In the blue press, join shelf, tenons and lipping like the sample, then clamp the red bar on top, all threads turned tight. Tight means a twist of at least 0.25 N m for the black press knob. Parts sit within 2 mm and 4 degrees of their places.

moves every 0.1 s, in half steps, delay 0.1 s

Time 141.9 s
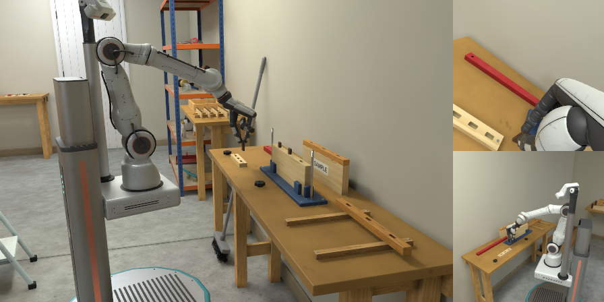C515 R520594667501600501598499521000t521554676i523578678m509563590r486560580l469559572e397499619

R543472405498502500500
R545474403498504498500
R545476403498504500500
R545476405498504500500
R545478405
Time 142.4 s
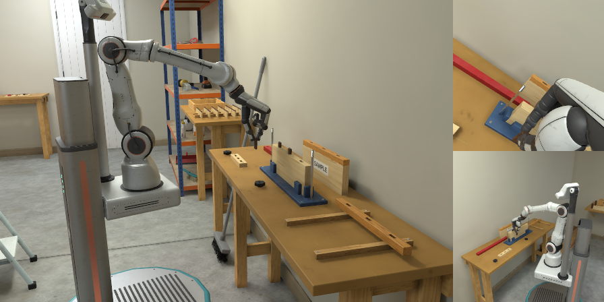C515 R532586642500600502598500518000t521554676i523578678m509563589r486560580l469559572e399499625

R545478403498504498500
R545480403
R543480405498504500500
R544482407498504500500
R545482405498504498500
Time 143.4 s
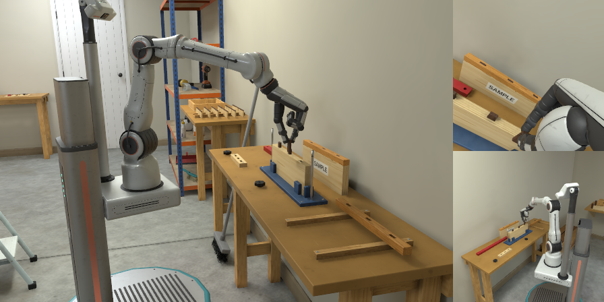C515 R559578593499600501599500513000t521554676i523578678m509563589r486560580l469559572e431499620

R509508495t501511497m500501500r500501499
hold
R498498502
hold
R504500497499500496500
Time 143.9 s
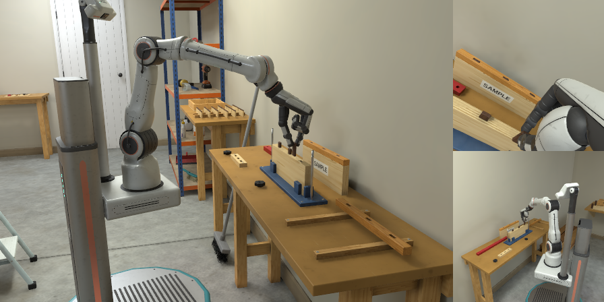C515 R562580591500600501599500513000t520554677i523578678m509564589r486561579l469559572e435500619

R513502488499500494500
R518506481499500492500
R522512481499502490500
R516514488
R505512495499500496500
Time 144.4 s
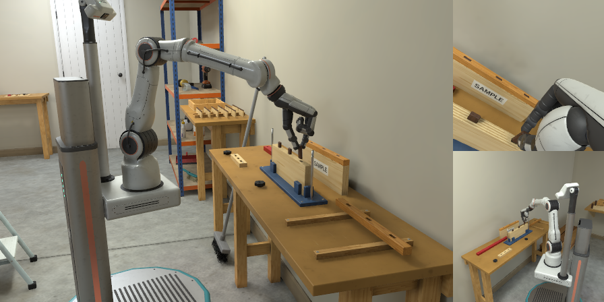C515 R566582587506600500599494512000t520554677i523578678m509564589r486561579l469559572e436500617

R500508500
R498506500
R498506500
R498508500
R498506502
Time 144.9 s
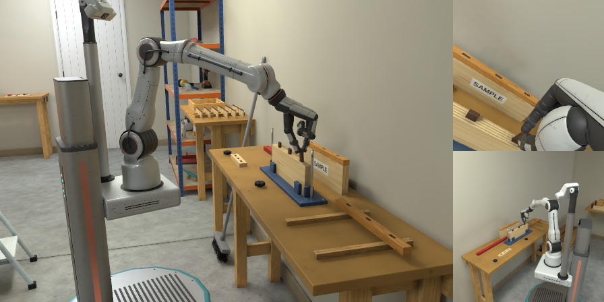C515 R567585586507600500599493512000t520554677i523578678m509564589r486561579l469559572e437501617

hold
hold
hold
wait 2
R496498503
hold
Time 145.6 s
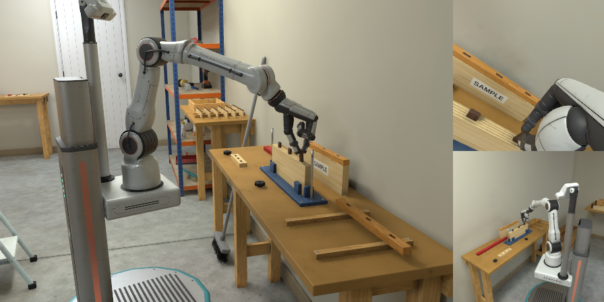C515 R567586587507600500599493512000t520554677i523578678m509564589r486561579l469559572e437501617

hold
hold
R498512500
R498524500
R500526500
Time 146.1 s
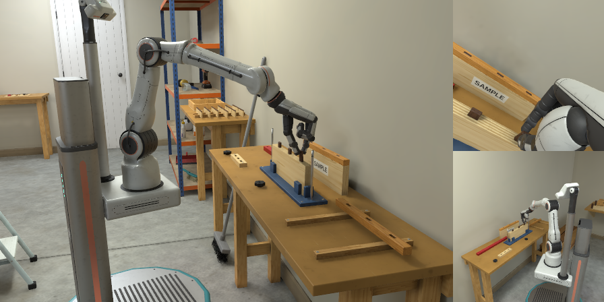C515 R567587587507600500599493512000t520554677i523578678m509564589r486561579l469559572e437501617

R498520500
R498512500
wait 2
R498498502t501508498i501490497
Rt500503499i500497499
R498496502t500499500i500501500
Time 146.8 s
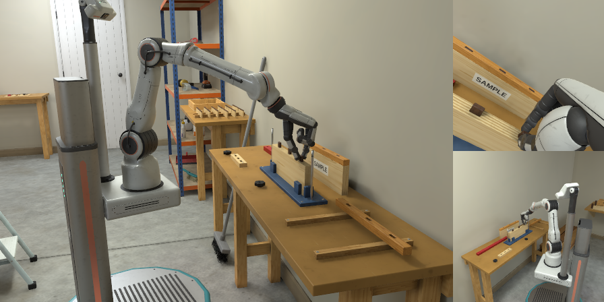C515 R567591587507600500599493512000t520554677i523578679m509564589r486561579l469559572e439501616

R498492500t500499500
R498480500t500498500i500501500
R498462500t501498500i500502500
R498442500t501494500i499506500m500499502r500499502l500499502
R498428500t501490500i498511499m500501505
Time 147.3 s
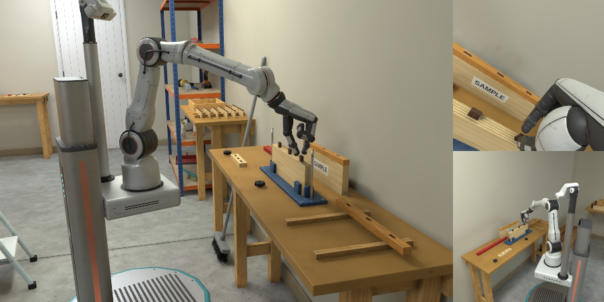C515 R567585587507600500599493512000t520551677i523581679m509564589r486561579l469559572e437501617

R498426500t501485500i499515499m500499507r500497508l501497507
R498442500i499513500m500498511r500498506l501498504
R500466500l501498508
Rm499501505r500500503
Rt500499500m499500503r500500503l501499506
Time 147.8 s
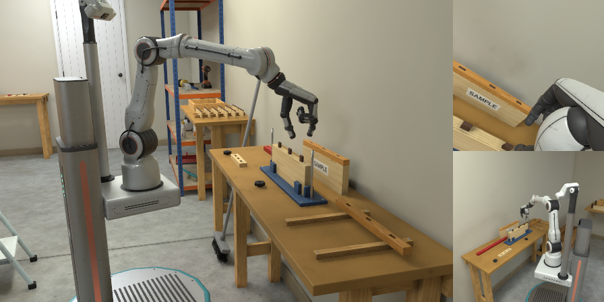C515 R567571587507600500599493512023t521536677i522598678m509562602r486558587l469556580e435500618

Rm500500503r500500503l501500503
Rr500500503
Rm500500502r500500503 B499494500
B496484500
Rr500499502 B493473500
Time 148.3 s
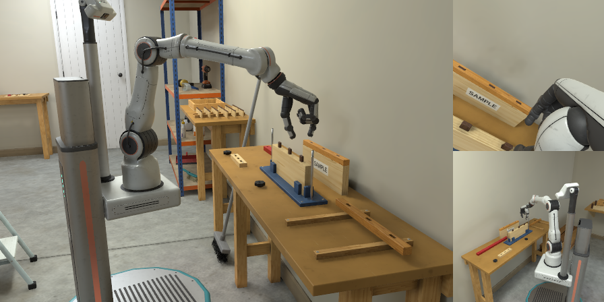C515 R567571586508600499599493512024t521535677i522599678m509562605r486558592l470556584e435500617

B490463500
B488455500
B486448500
B484441500
B483439500
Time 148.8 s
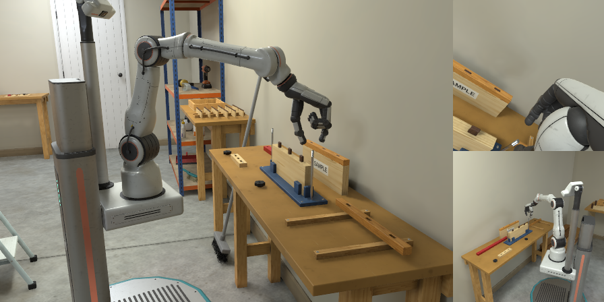C515 R573571561507600499599493512024t521535677i522599678m509562605r486557594l470556584e440500595

B483436500
B484438500
B485440500
B486446499
B487453499
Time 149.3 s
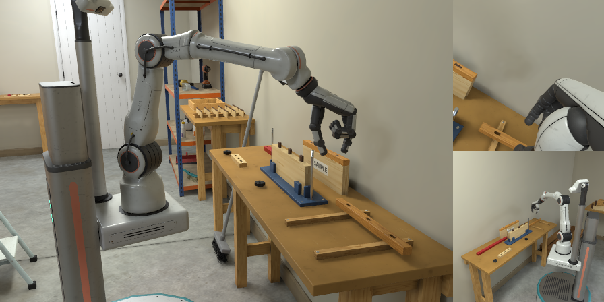C515 R581571527507600500599493512024t521535677i522599678m509562605r486557594l470556584e448500561

B489460500
B492470500
B495480500
B497491500
hold
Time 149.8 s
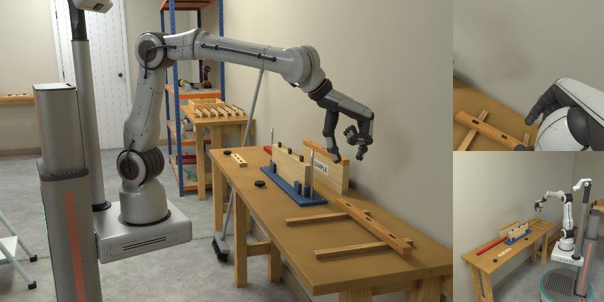C515 R585571509507600500599493512024t521535677i522599678m509562605r486557594l470556584e453500541

hold
hold
hold
hold
hold
hold
